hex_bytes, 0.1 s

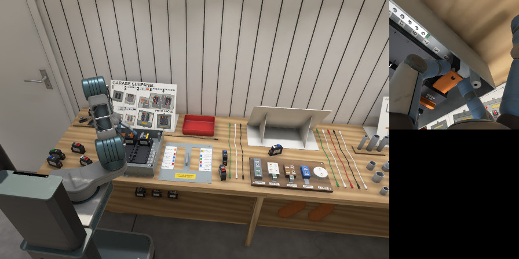R -443 1066 1205, 16 99 3, 13 -5 99, 22, tips 0 -21 157, 107 0 150, 0 21 157, -107 0 150. Base. Camera 1939, 1 65 76, 100 -1 0

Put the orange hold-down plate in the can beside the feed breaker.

7F780381D800800800F46800800800800800800800800800800800800800800800
